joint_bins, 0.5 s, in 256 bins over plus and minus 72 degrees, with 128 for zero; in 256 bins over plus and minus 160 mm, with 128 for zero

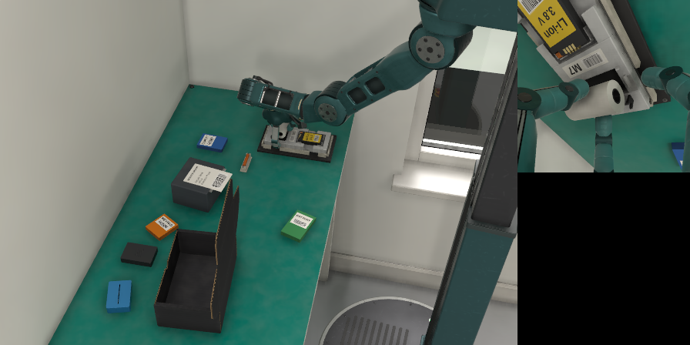R joints 15 34 48 -47 -105 -46, 487 -240 60, 3 -33 -94, 83 53 -16, 50, tips 0 -26 152, 43 25 152, -21 12 152. Torso joints 812. Base. Camera 53 1259 1340, 23 -69 -68, -95 -32 0

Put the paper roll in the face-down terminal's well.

128 129 121 129 132 133 60 128 128 128 128 128 128 128 128 128 128 128 128 128
